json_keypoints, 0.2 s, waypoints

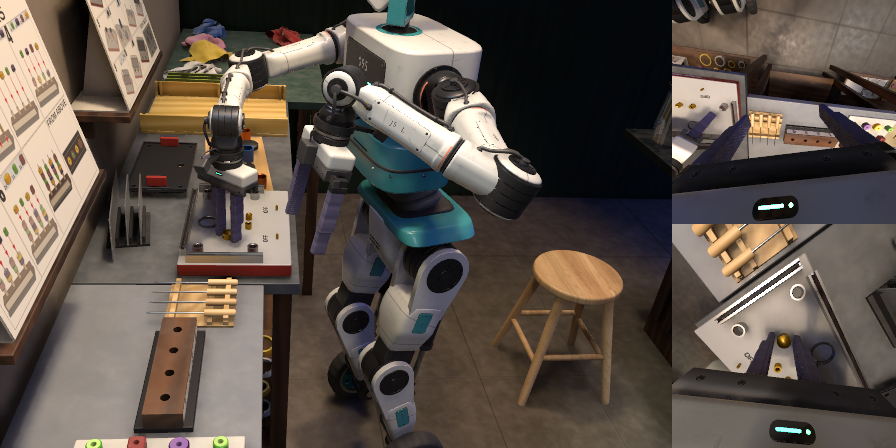R 472 80 51, 0 0 -100, 55 -84 0, 34. L 396 351 212, 21 0 -98, 0 100 0, 128. Base. Camera 746 1279 806, -35 -79 -51, -93 37 7
{"right": {"points": [471.5, 79.4, 170.8, 456.8, 102.0, 50.8, 486.4, 57.1, 50.8]}, "left": {"points": [370.7, 351.1, 329.4, 396.4, 425.2, 212.2, 396.3, 277.2, 212.1]}, "base": [0.0, 0.0, 0.000]}

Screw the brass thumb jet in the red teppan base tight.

{"right": {"points": [472.0, 78.7, 171.0, 465.9, 88.1, 51.0, 477.7, 70.2, 51.0]}, "left": {"points": [370.7, 351.0, 329.4, 396.4, 425.1, 212.2, 396.3, 277.1, 212.1]}}
